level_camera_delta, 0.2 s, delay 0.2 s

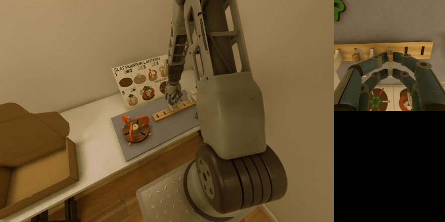R 37 613 582, -1 100 0, -88 0 -48, 2, tips 18 -7 145, 18 10 145, -18 10 145, -18 -8 145. Base. Head -27 51. Camera 746, 0 78 63, 100 0 0

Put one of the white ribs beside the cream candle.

R472456487500507500498t500529480i500457467m500457467r500543466 B500500500
